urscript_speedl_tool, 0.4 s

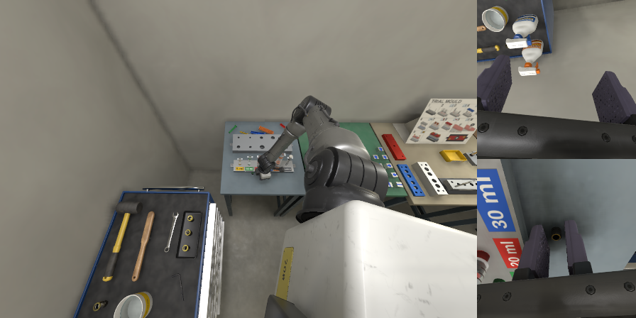R 146 898 405, 0 100 0, 16 0 -99, 21. L -326 246 -470, 0 100 0, -32 0 -95, 94. Base. Head -71 60. Camera 920, 0 86 51, 100 0 0

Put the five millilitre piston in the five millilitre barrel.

speedl(in_tool([-0.001, 0.000, 0.005, 0.00, 0.00, 0.00]), a=5) # right
rq_move(233) # right
speedl(in_tool([0.000, 0.000, 0.000, 0.00, 0.00, 0.00]), a=5) # left
rq_move(0) # left
set_base([0.000, 0.000, 0.000])
set_head([0.00, 0.00])
